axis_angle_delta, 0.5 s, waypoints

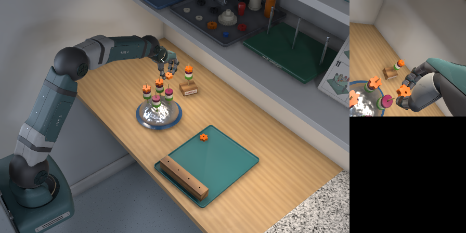R 704 220 235, 2 1 -100, 95 30 2, 26, tips 15 25 125, 21 65 126, 4 67 125. Camera -37 -920 1316, 40 59 -70, 82 -57 -1

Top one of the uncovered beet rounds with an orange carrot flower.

position: 0.0 0.0 -3.3; gripper: 1.1; thumb: 0.0 0.5 -0.1; index: 0.0 -0.4 -0.1; middle: 0.0 -0.1 0.0
